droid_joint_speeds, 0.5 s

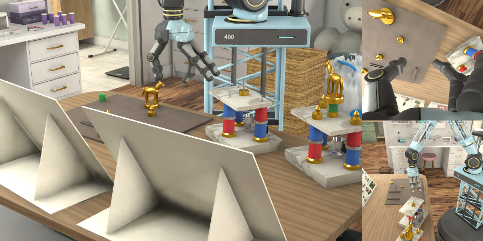R joints 56 30 41 120 -30 41 -70, 570 -213 163, 1 0 -100, 29 96 0, 65, tips 0 -53 176, 30 124 157, 0 36 178, -30 125 157. Torso joints 506. Camera 2351 1 659, -94 -10 -34, -10 99 -2

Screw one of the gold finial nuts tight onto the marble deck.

[0.08, 0.13, -0.28, 0.07, -0.09, -0.24, 0.32, 0.76, 0.000, 0.034, 0.000, 0.000, 0.000, 0.000, 0.000, -0.008, 0.000, 0.000, 0.000, 0.000, -0.001]
